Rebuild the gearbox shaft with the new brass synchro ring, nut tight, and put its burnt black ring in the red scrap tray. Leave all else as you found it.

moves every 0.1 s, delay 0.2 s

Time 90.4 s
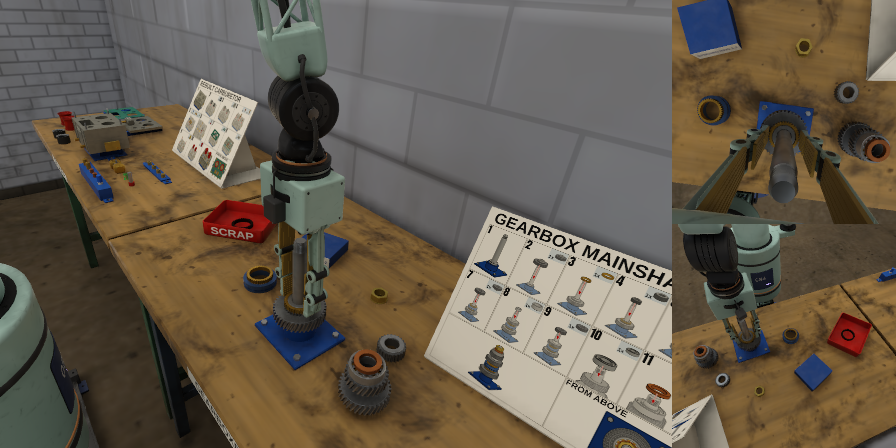C529 R489619394500600500565500424065e457421382

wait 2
R500495500
R500485500
R500470500
R500457500
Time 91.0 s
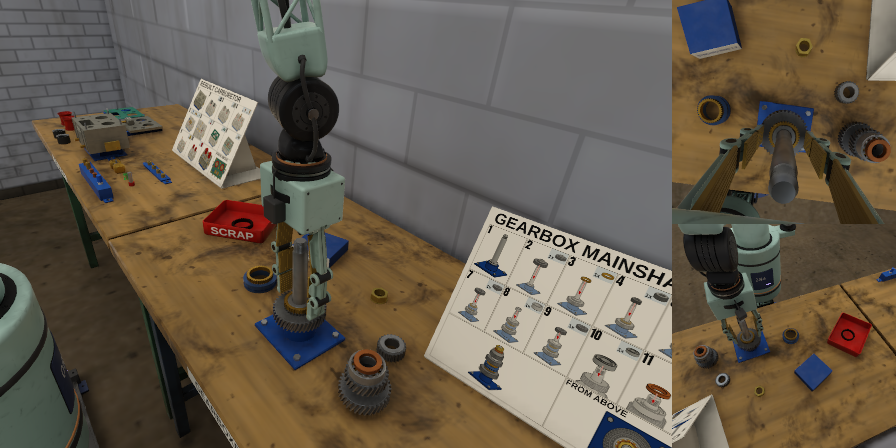C529 R489618394500600500565500424080e457421382

R500449500
R500445500
R501447500
R502451500
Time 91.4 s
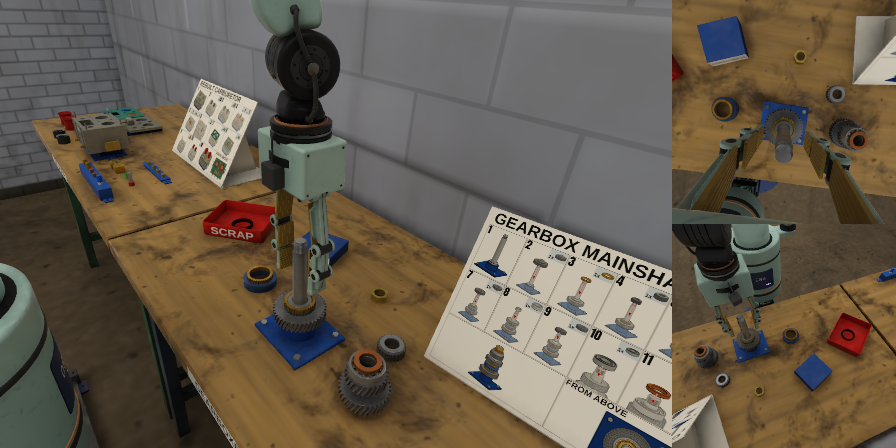C529 R489602394501600500565500424080e441410376

R512460498
R527473495
R542486493
R551496491
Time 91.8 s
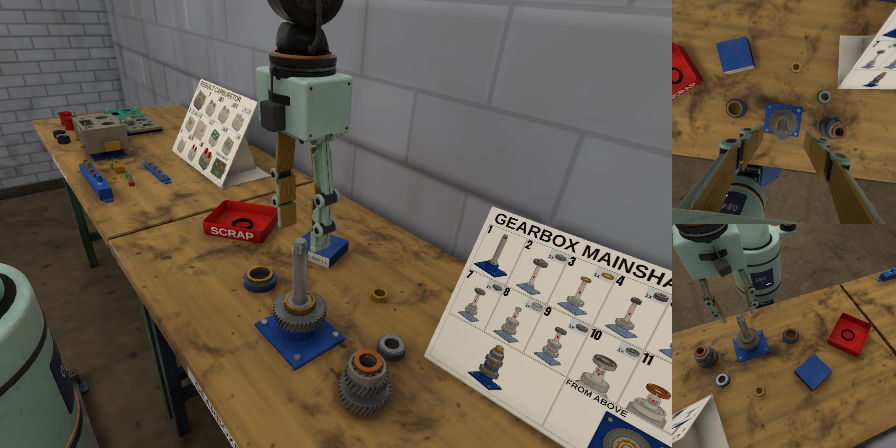C529 R491581394501600500565500424080e424402370

R554502490
R556507489
R552516490
R546529491
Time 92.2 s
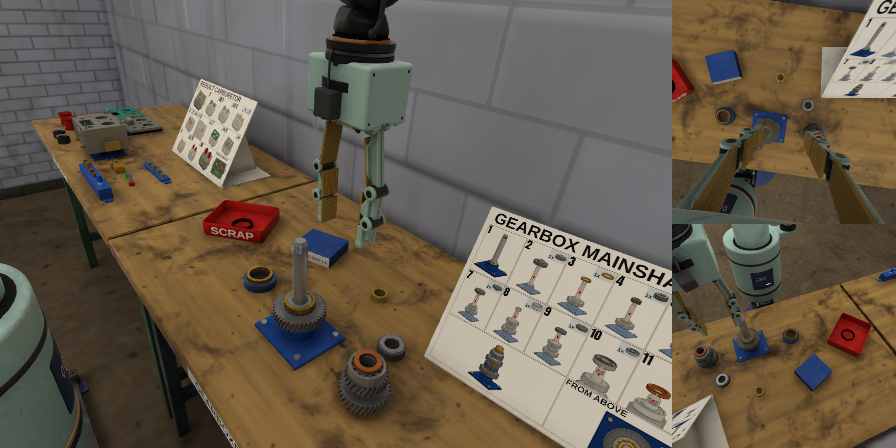C529 R510578390499600501565501424080e434406368

R536541493
R525550496
R514554497
R507556498
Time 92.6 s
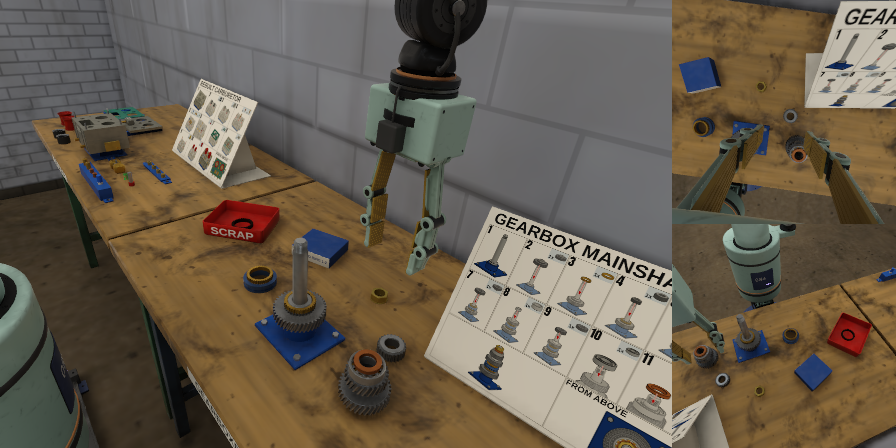C529 R529588386497600501565502424080e453416368

R502556499
R500555500
R500548500
R499536499
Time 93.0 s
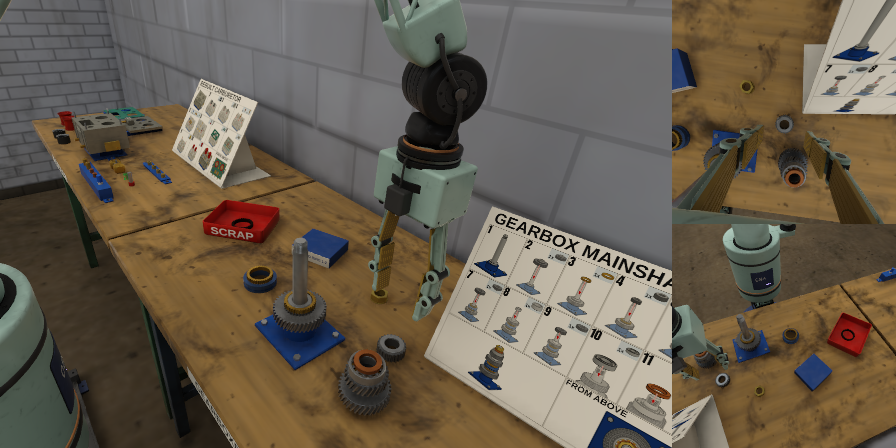C529 R533611385498600500565501424080e470428371

R499522499
R500510500
R500502500
hold
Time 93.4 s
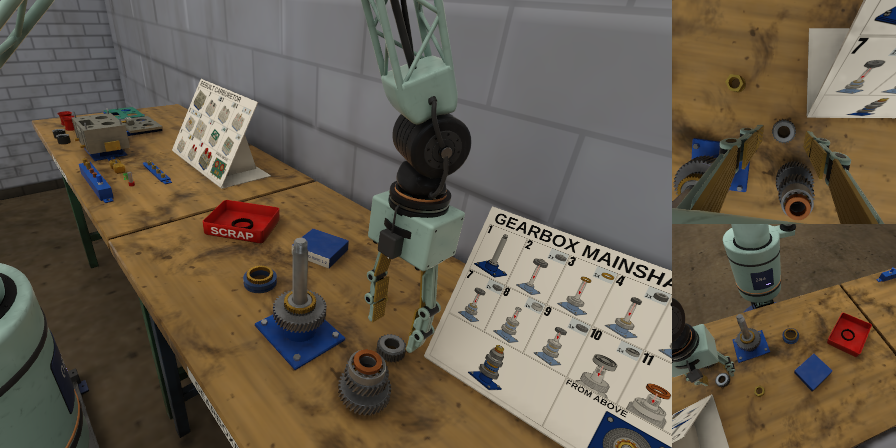C529 R533627385499600500565501424080e480437374

hold
R500506500
R500513500
R500518500
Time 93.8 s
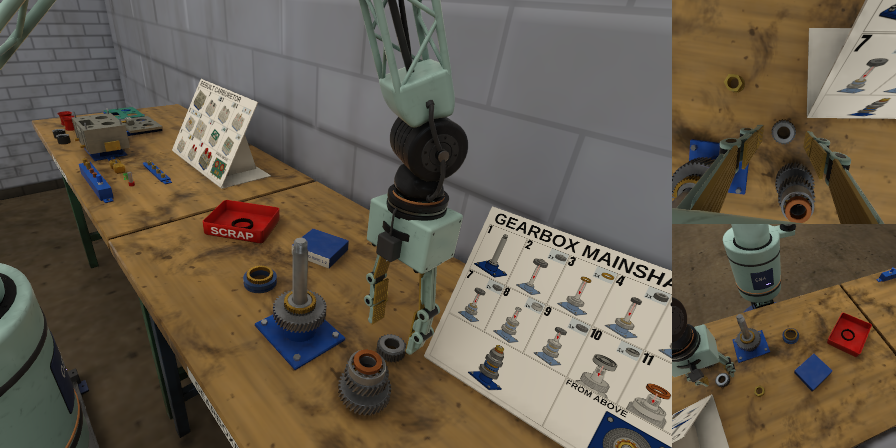C529 R533627385500600500565500424080e480437374

R500518500
R500516500
R500513500
R500506500
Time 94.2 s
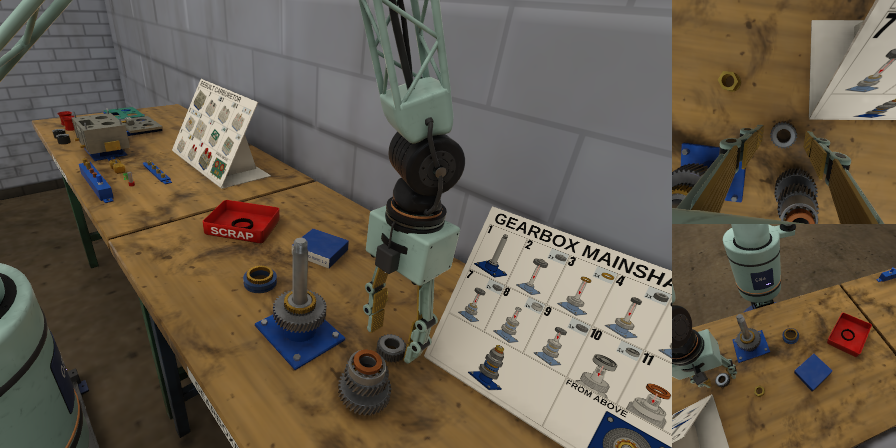C529 R533634385500600500565500424080e485442375

hold
hold
R500500500500500500460
R500500500500500500460
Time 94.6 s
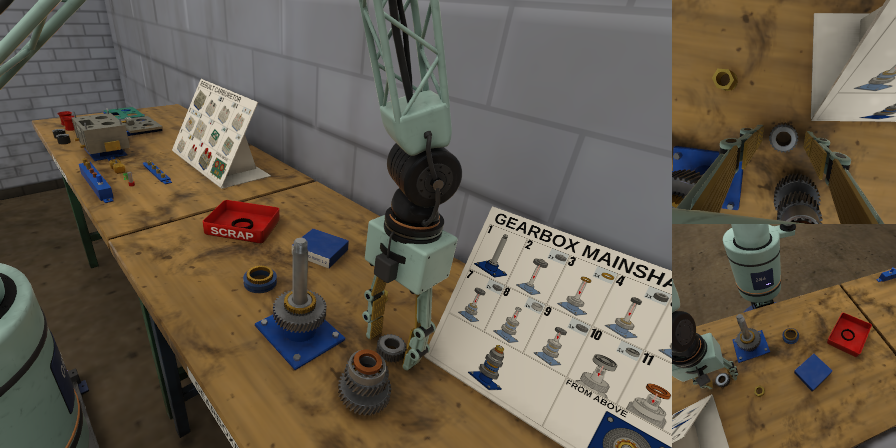C529 R533637385500600500565500424080e487444375

R500500500500500500460
R500500500500500500460
R500500500500500500460
R500500500500500500490
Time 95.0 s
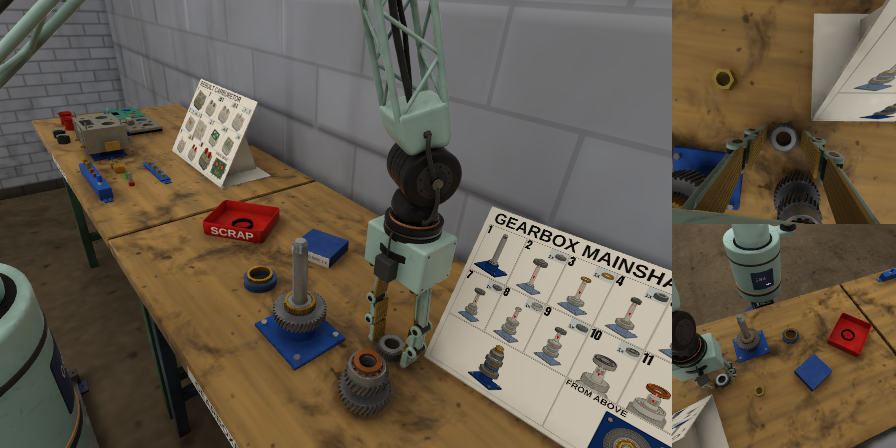C529 R533637385500600500565500424059e487444375

R500495500500500500490
R500487500500500500490
R500474500
R500460500
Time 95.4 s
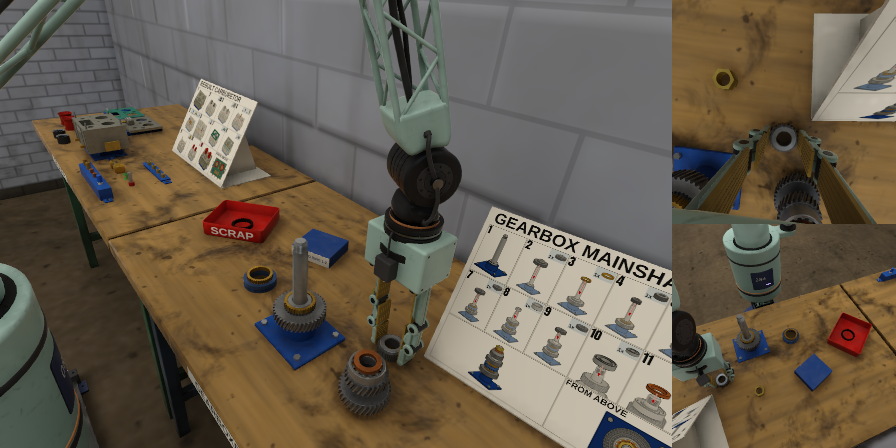C529 R533637385500600500565500424053e486444375

R499452500
R500448500
R500449500
R500448500
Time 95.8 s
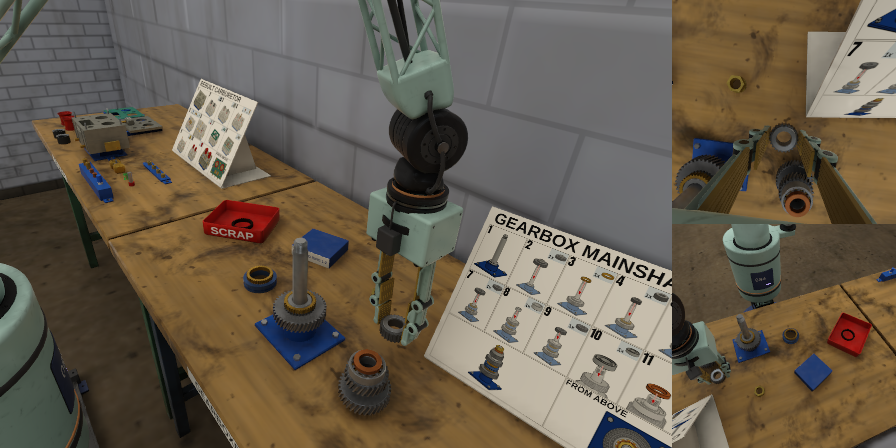C529 R532622385501600500565500424053e476434373

R497448501
R492449501
R485452503
R477456505
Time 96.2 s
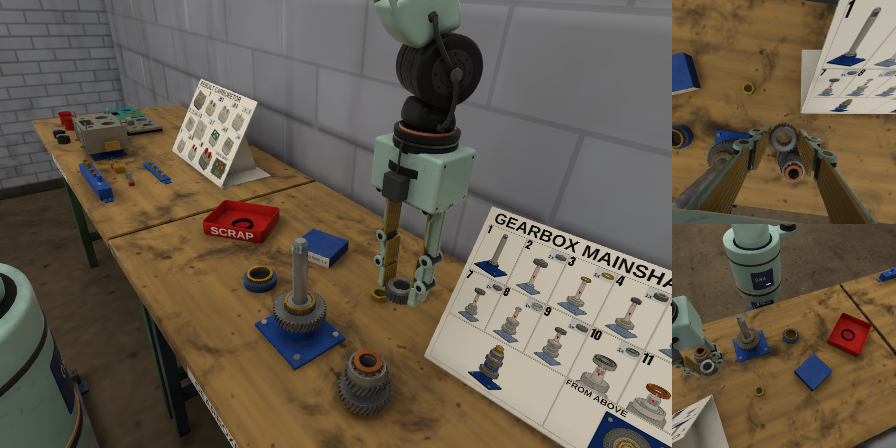C529 R532600385501600500565500424053e462421370

R467464507
R457475508
R452487509
R450494510
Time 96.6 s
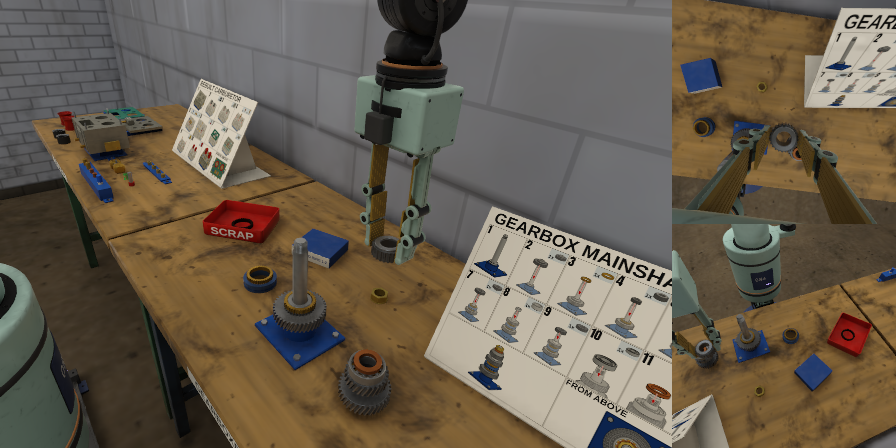C529 R523582387501600500565499424053e444410368

R450499510
R451500509
R458503507
R471507505
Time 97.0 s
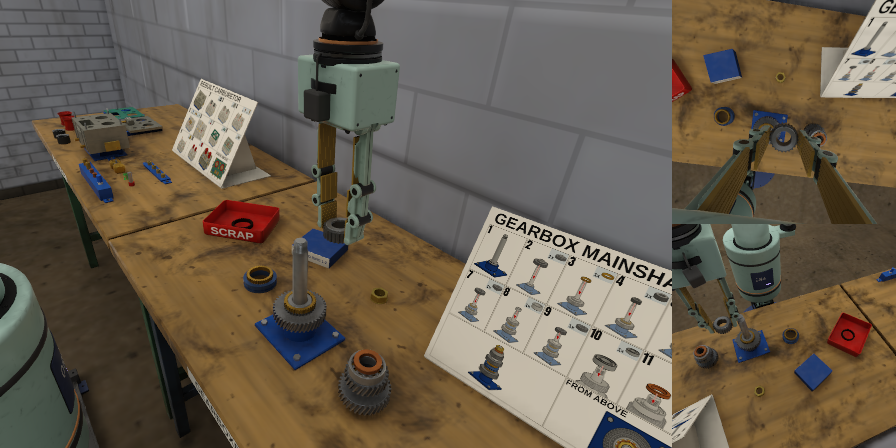C529 R502578392502600500565498424053e428403369

R485508503
R494504501
hold
hold
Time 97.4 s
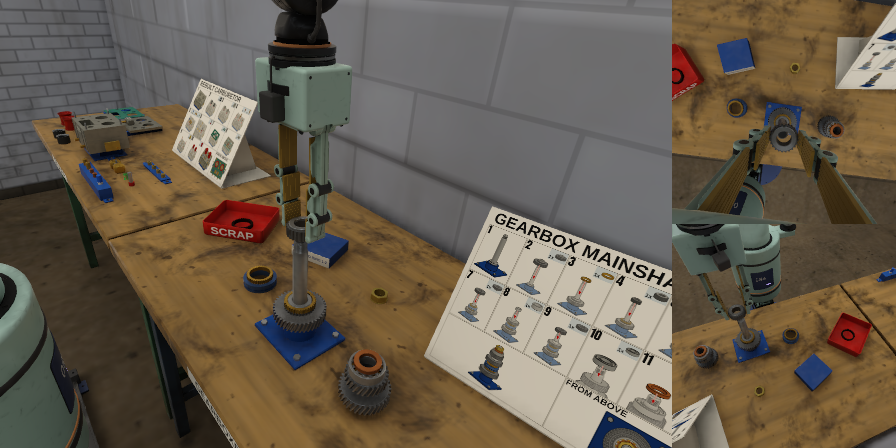C529 R489581394501600500565499424053e422401370

hold
R500508501
R500515501
R501520500
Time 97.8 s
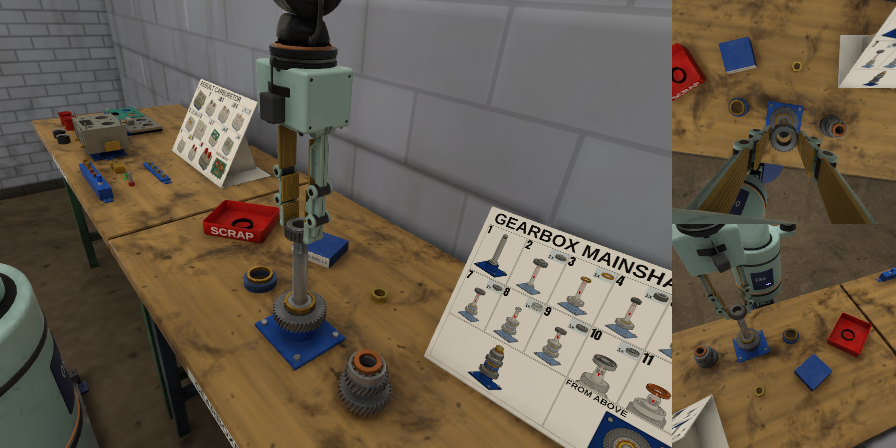C529 R489581394500600500565500424053e423401369

R500519500
R500523500
R500527500
R500530500
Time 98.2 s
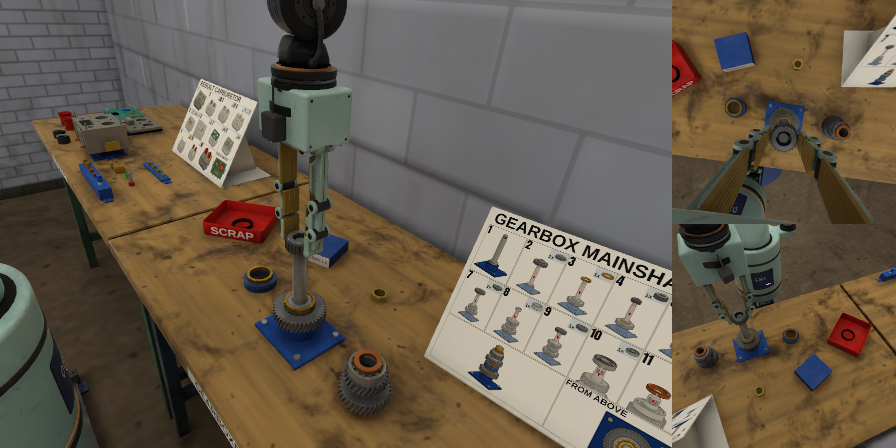C529 R489588394500600500565500424053e429404372

R501532500
R500533500
R500533500
R500526500
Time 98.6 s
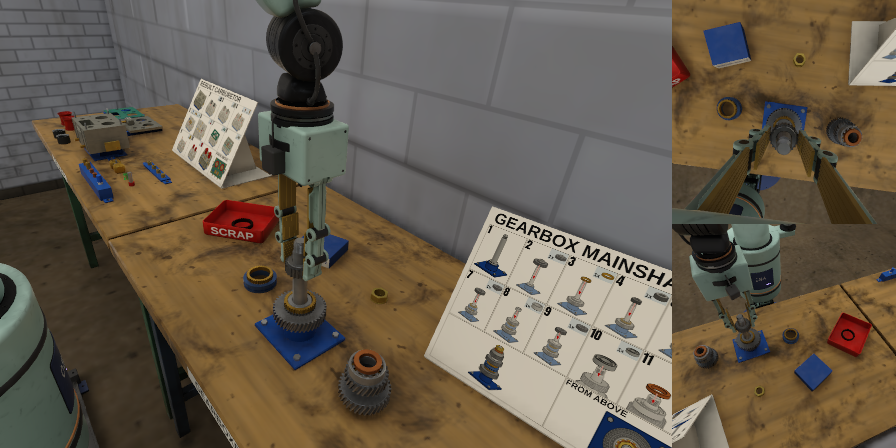C529 R489601394500600500565500424053e441410376

R501520500
R500515500
R500512500
hold
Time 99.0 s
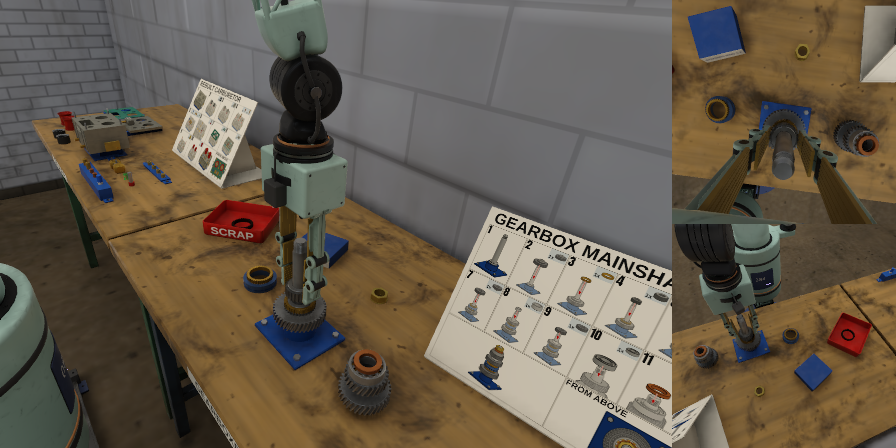C529 R489613394500600500565500424053e452417380

R500501500
hold
R500501500
R500502500500500500540
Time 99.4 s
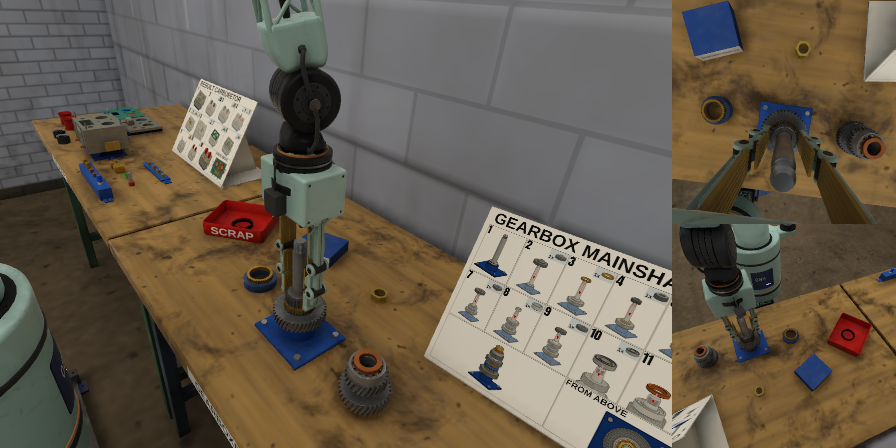C529 R489616394500600500565500424053e455419381

R500502500500500500540
R500502500500500500540
R500501500500500500540
R499499500500500500528
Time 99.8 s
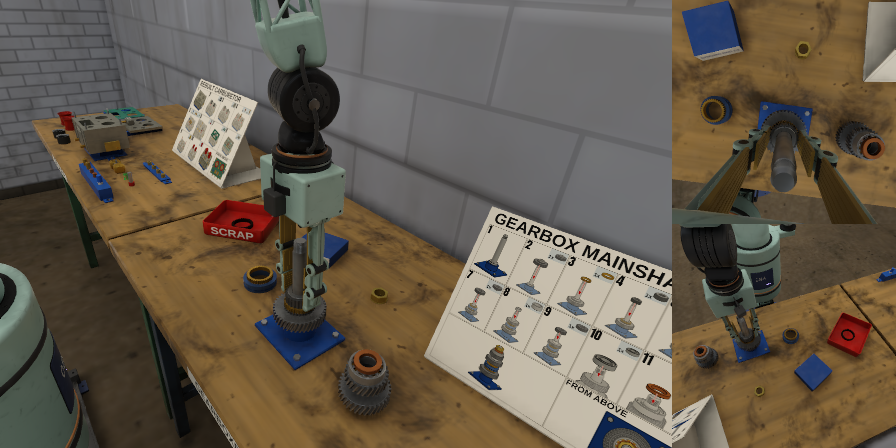C529 R489616394500600500565500424058e455419382

hold
hold
hold
R500498500
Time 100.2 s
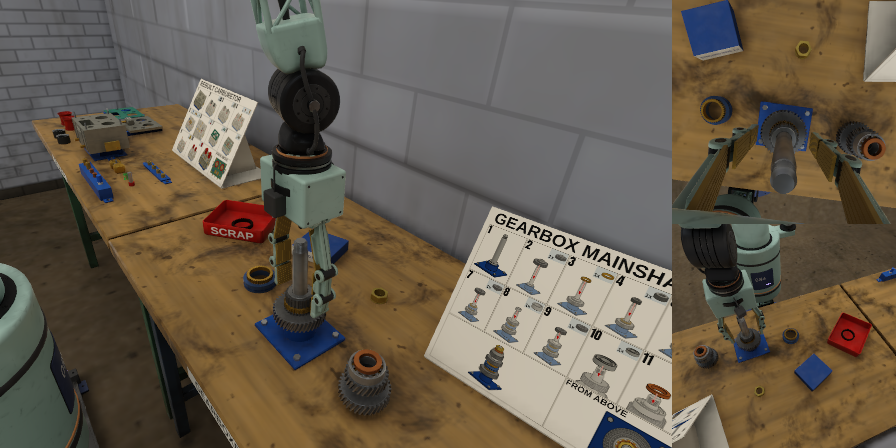C529 R489616394500600500565500424100e455419382

R500490500
R500480500
R500466500
R500455500
R500448500
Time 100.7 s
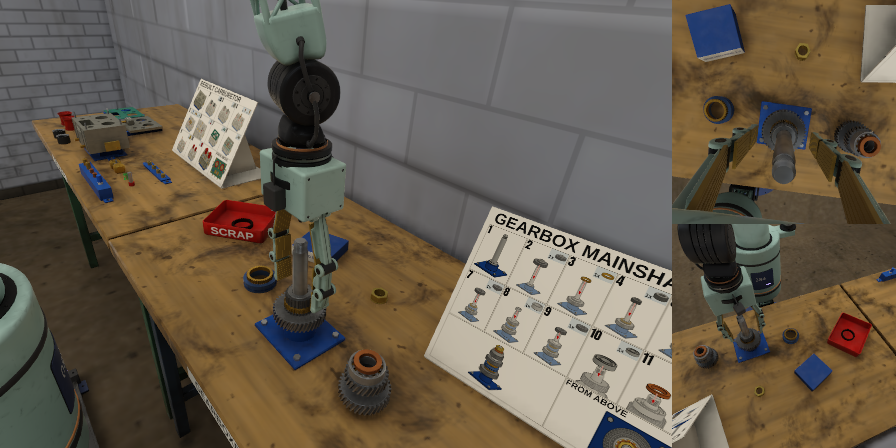C529 R489612394500600500565500424100e451417380

R500448500
R499452503
R495459507
R487472519
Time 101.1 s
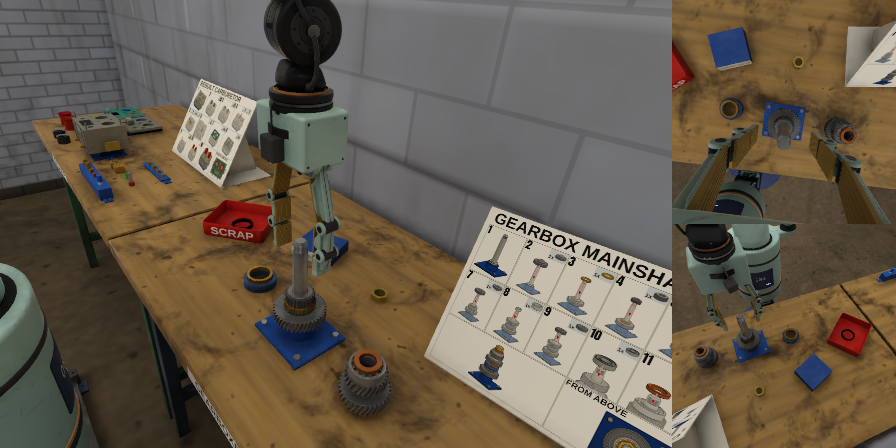C529 R489592394501600500565500424100e432406373

R478484531
R472493540
R470499543
R469505544
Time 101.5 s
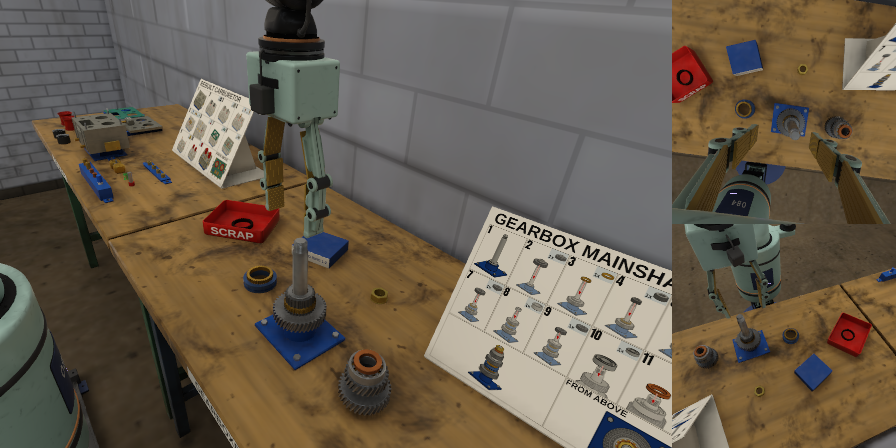C529 R484579402501600500565499424100e418400372

R469511544
R472523539
R476534533
R483544524
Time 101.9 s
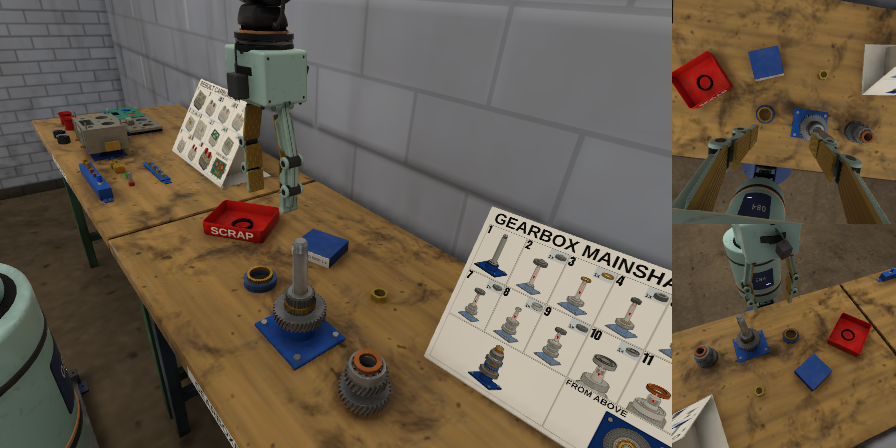C529 R472580420502600498564497424100e413400381

R488550516
R494554508
R497554503
R499553500
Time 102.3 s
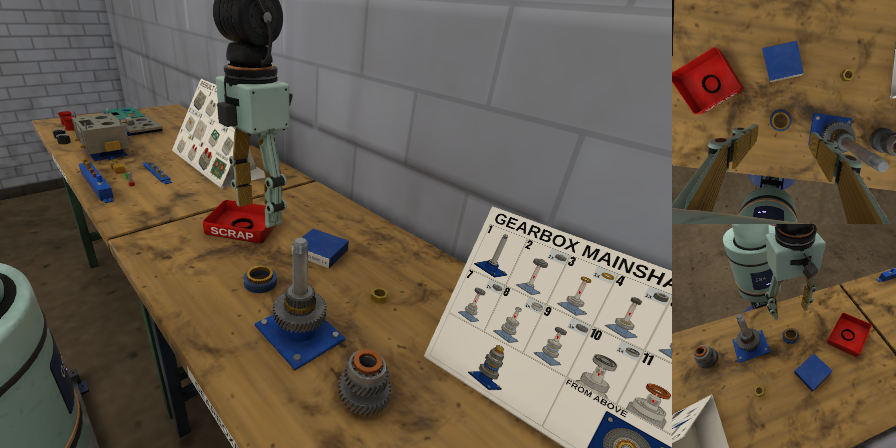C529 R464597431501600498565498424100e423408397

R500550499
R500540500
R500528500
R500514500
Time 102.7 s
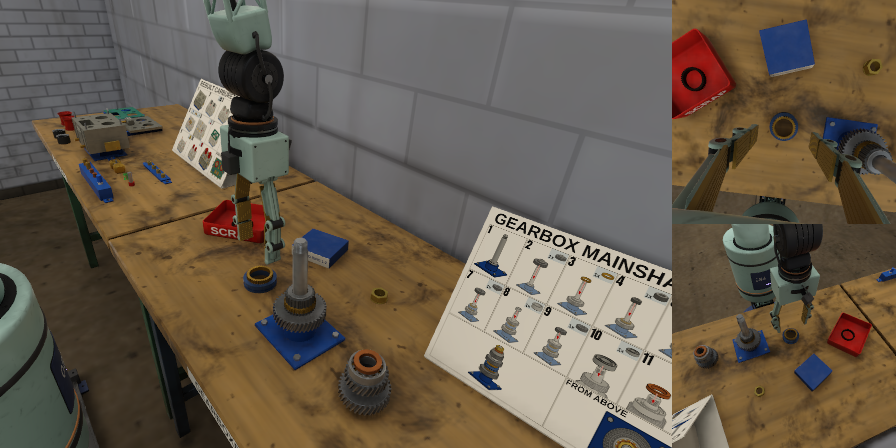C529 R464619432500600499565500424100e440421411

hold
R499500499
hold
R500502500
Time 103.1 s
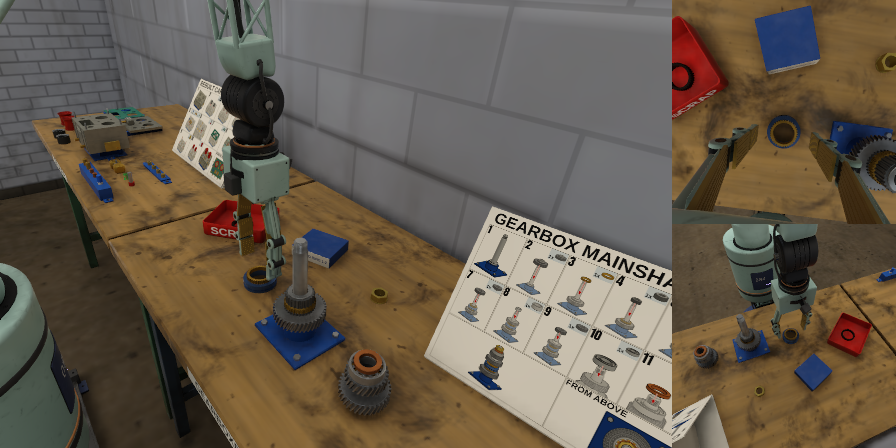C529 R464627432500600500565500424100e446426416

R500507500
R501514500
R500520500
R500521500
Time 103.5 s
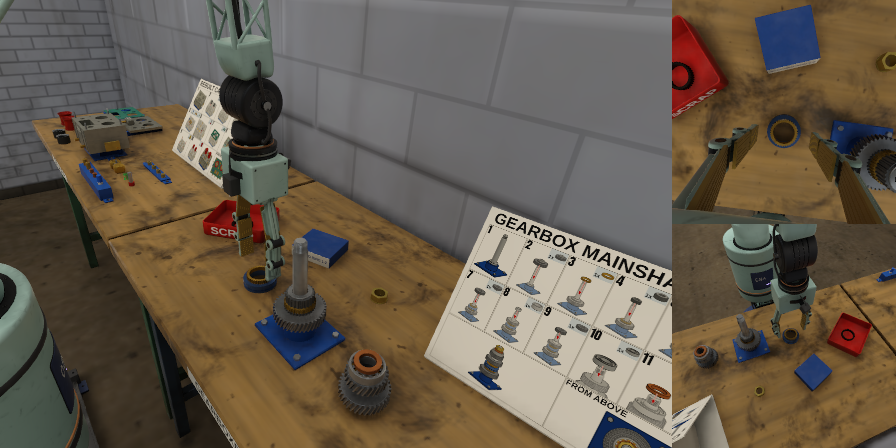C529 R464628432500600500565500424100e446427417

R500518500
R500513500
R500507500
hold
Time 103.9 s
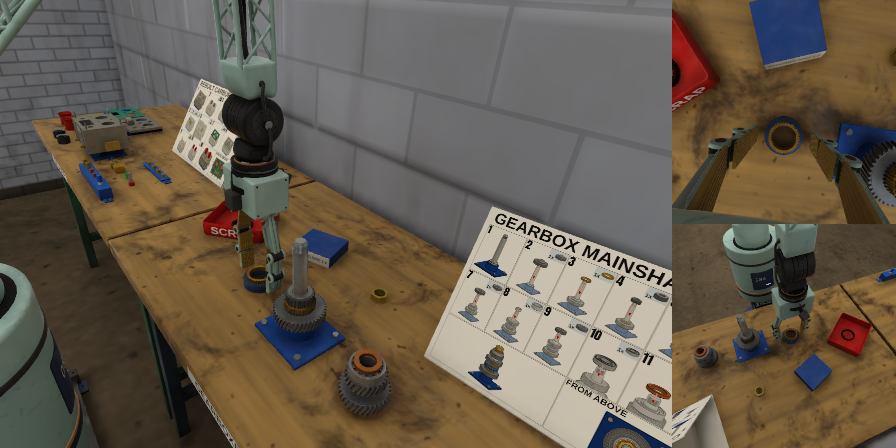C529 R464636432500600500565500424100e452434422

R500500500
hold
R500500500500500500460
R500500500500500500460
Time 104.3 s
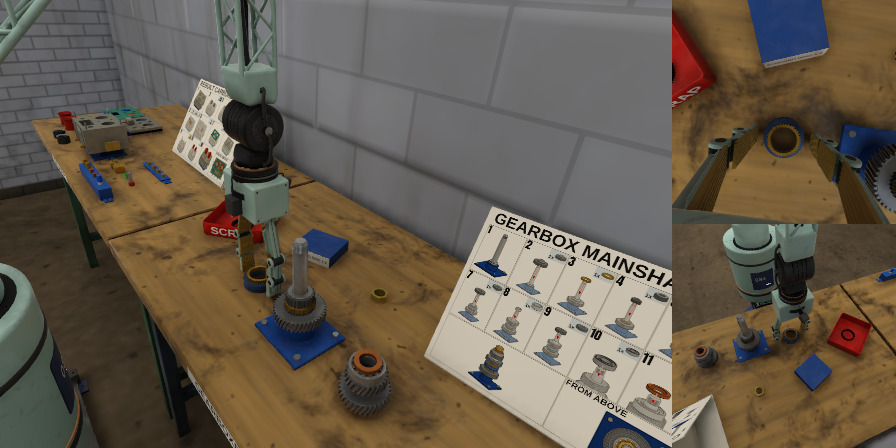C529 R464638432500600500565500424100e454436423

R500500500500500500460
R500500500500500500460
R500500500500500500460
R500500500500500500490
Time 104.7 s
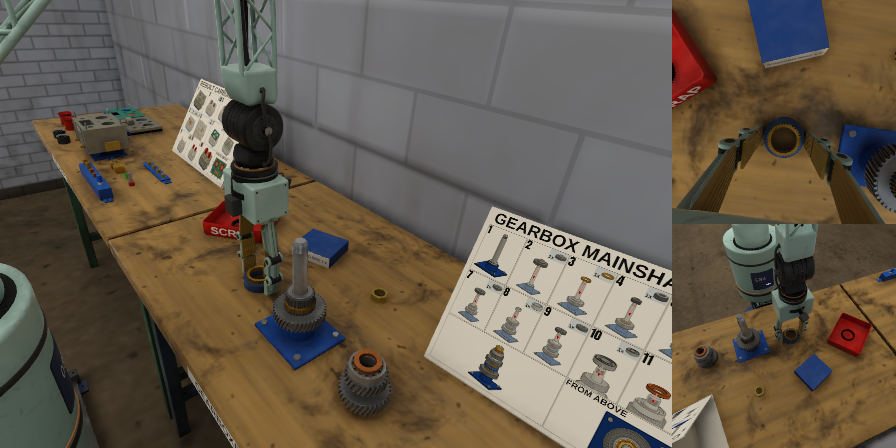C529 R464638432500600500565500424075e454436423

R500498500500500500490
R500492500500500500490
R500483500
R500472500
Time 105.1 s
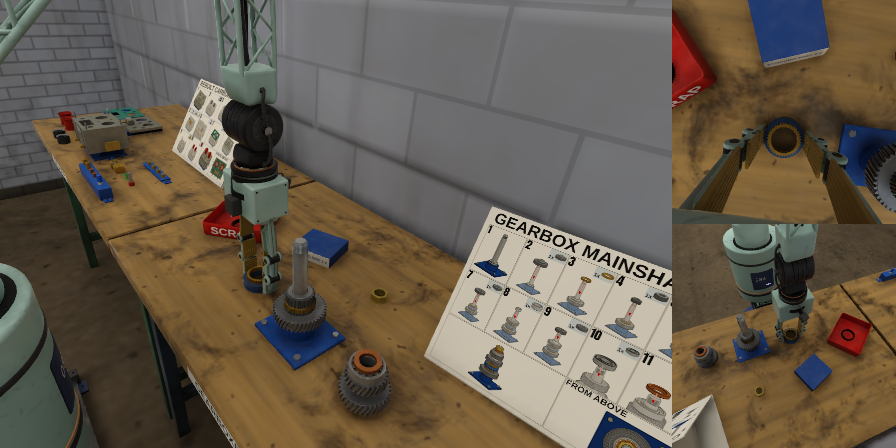C529 R464638432500600500565500424073e454436423

R500462500
R500452500
R500445500
R500443500
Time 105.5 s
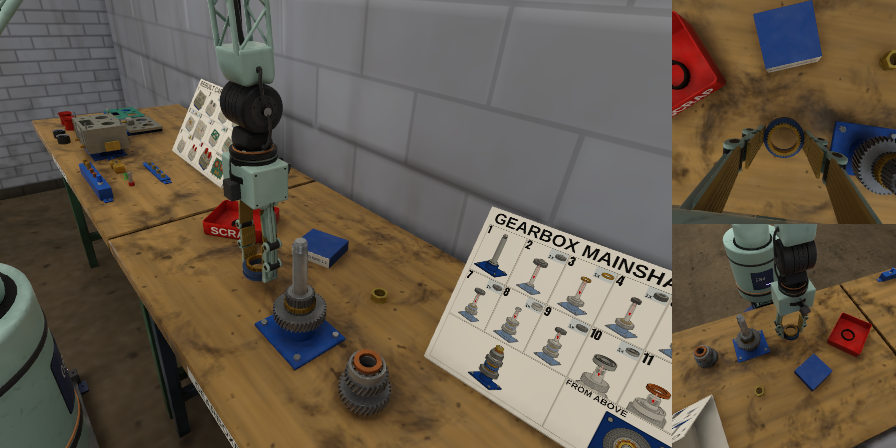C529 R464627432500600500565500424073e446427416

R500443498
R504444495
R508445490
R513452482
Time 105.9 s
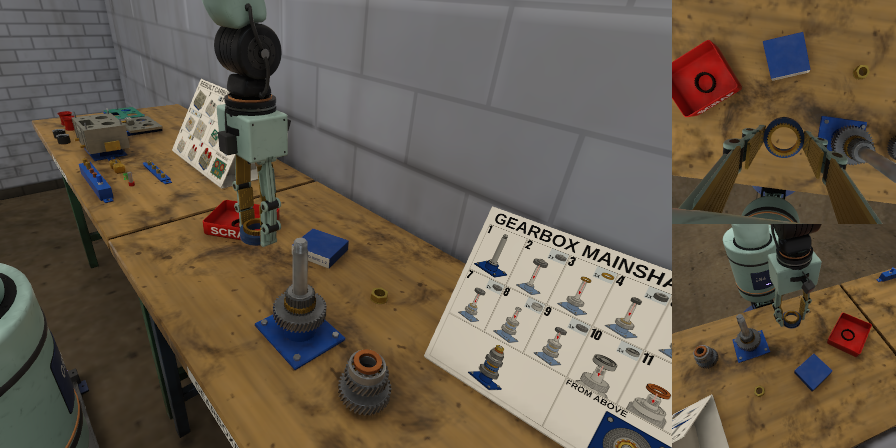C529 R464604431500600500565500424073e428411400

R518461474
R525474465
R530483459
R533492455
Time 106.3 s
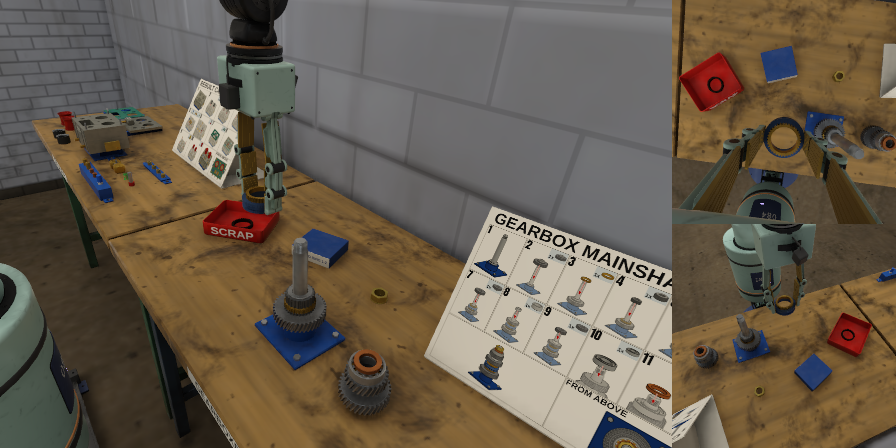C529 R468583424500600501565501424073e415401383

R533498454
R529501458
R524502465
R517505475
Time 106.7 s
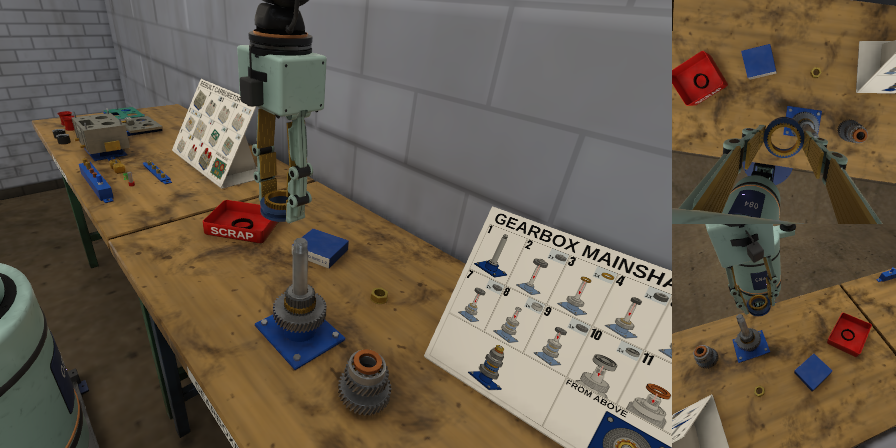C529 R481579406499600503565503424073e417400373

R512508484
R506506493
R502502498
hold
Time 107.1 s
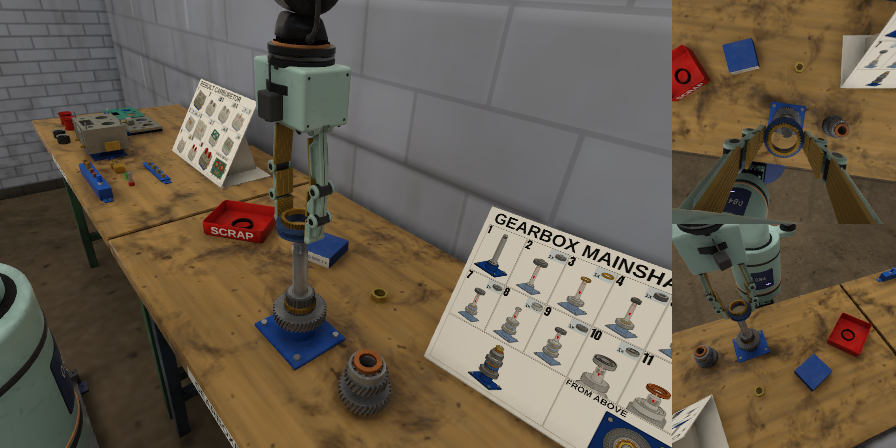C529 R488581395499600501565502424073e423401369

hold
R500510500
R500522500
R501538500
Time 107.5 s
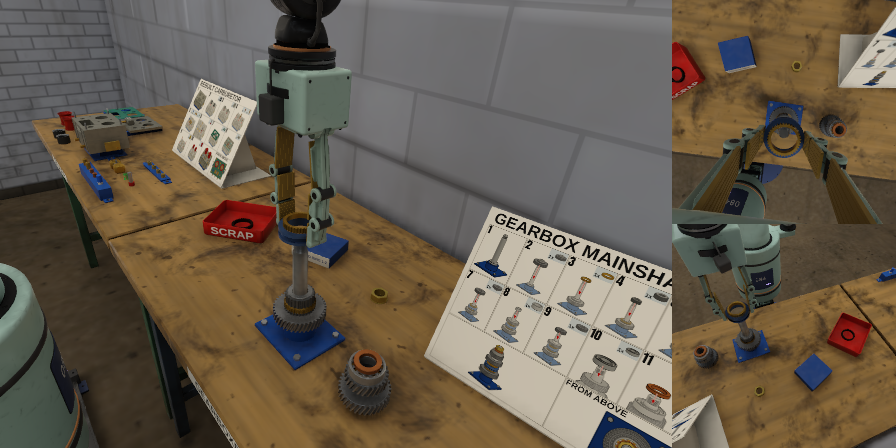C529 R489581394500600500565500424073e423402370

R500546500
R500549500
R500545500
R499533500
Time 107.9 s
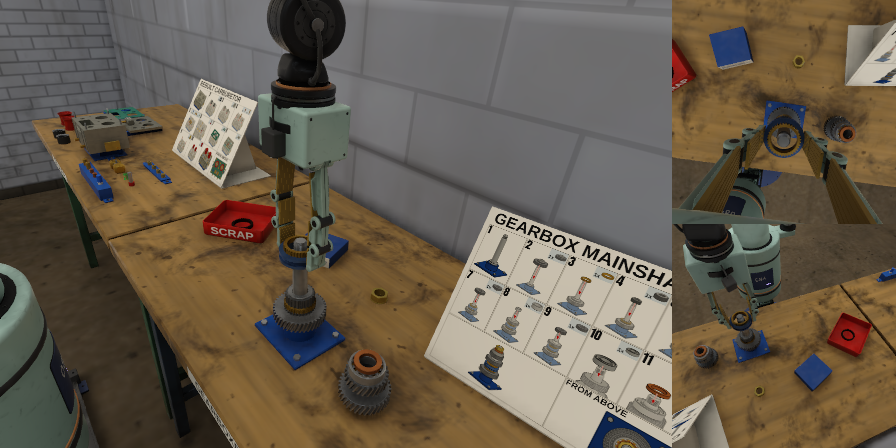C529 R489596394499600500565500424073e436408375

R500522500
R499513500
R499512499
R500512500
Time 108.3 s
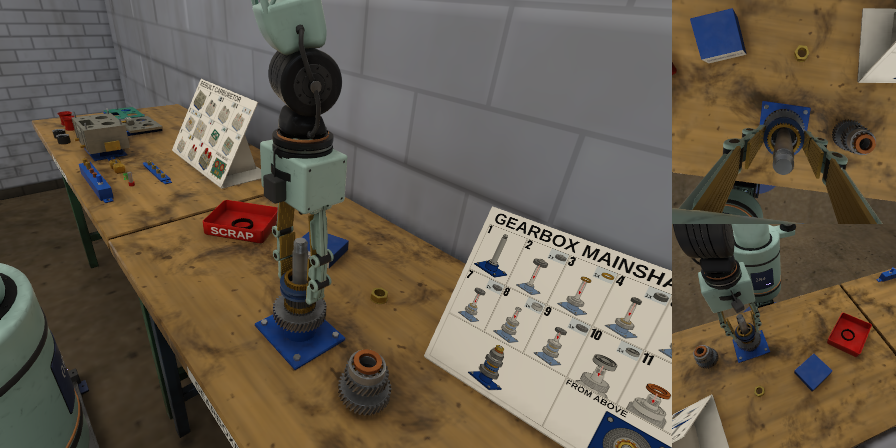C529 R489611394500600500565500424073e450416380

R500510500
R500506500
hold
hold
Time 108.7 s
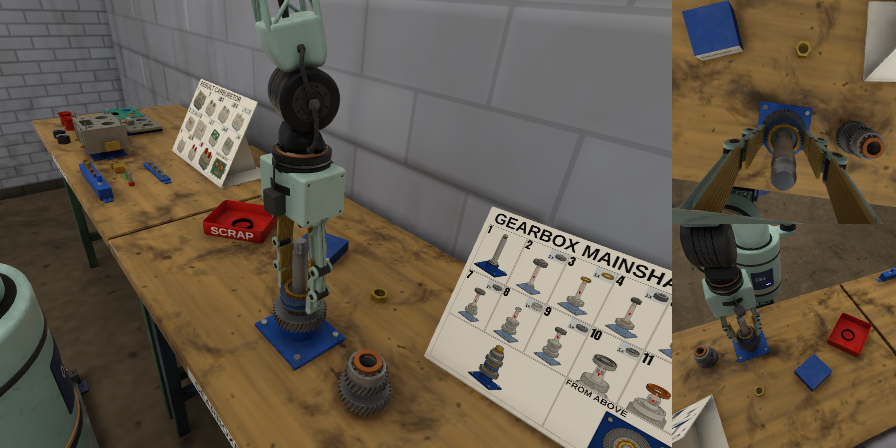C529 R489616394500600500565500424073e455419382

hold
R500501500500500500539
hold
hold
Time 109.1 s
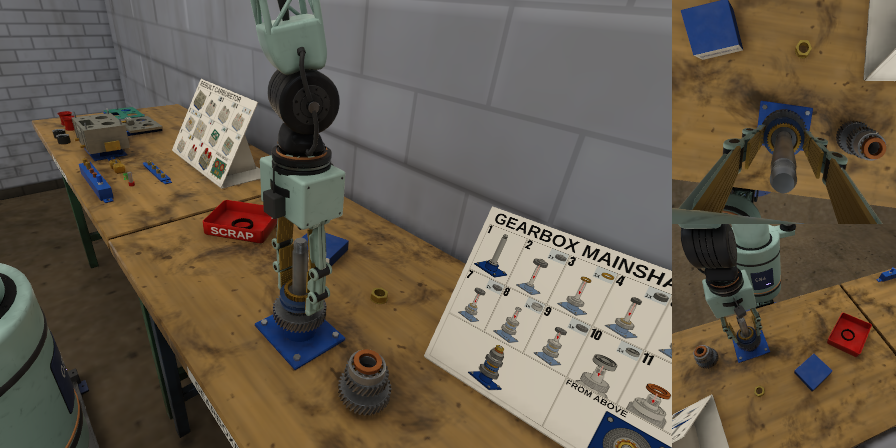C529 R489617394500600500565500424073e455419382

hold
hold
hold
R500499500
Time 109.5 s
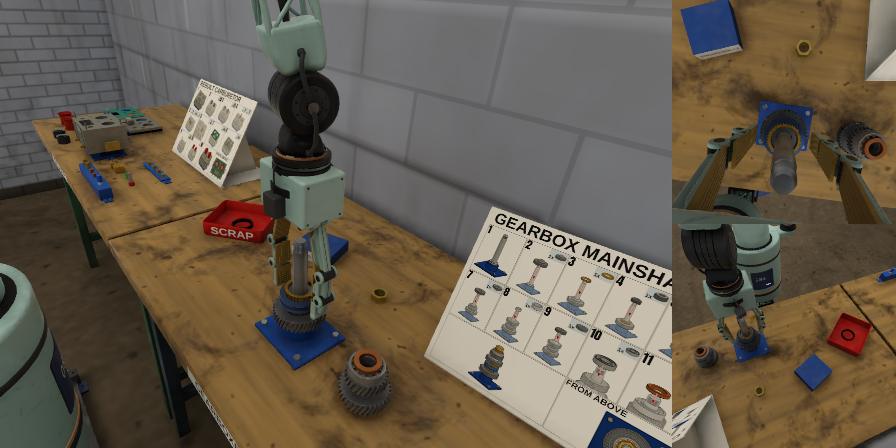C529 R489617394500600500565500424109e455420382

R500491500
R500480500
R500466500
R500457500
